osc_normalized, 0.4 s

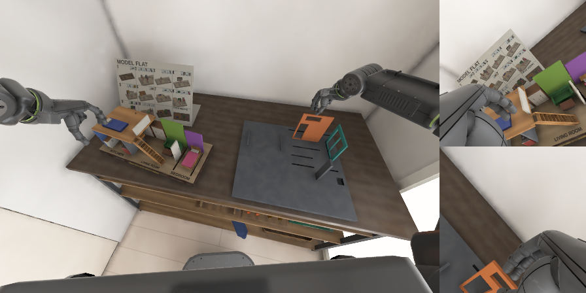R 619 -419 216, -5 1 -100, 99 -10 -5, 18, tips 13 24 104, 19 54 105, 5 54 105, -8 34 55, -18 33 50. L 441 311 329, 0 0 -100, -99 17 0, 60, tips 13 -3 105, 20 -75 105, 5 -75 105, -8 -33 56, -18 -33 50. Base. Camera 128 -4 640, 61 -3 -79, -6 -100 0

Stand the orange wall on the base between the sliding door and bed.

[0.031, -0.305, -0.098, 0.000, 0.009, -0.155, 0.56, 0.000, 0.000, 0.000, 0.000, 0.000, 0.000, 0.000, 0.000, 0.000, 0.000, 0.000, 0.000, 0.000, 0.000, 0.000, 0.000, -0.002, 0.000, 0.000, 0.000, 0.000, -0.49, 0.000, 0.000, 0.000, 0.000, 0.000, 0.000, 0.000, 0.000, 0.000, 0.000, 0.000, 0.000, 0.000, 0.000, 0.000, 0.000, 0.000, 0.000]
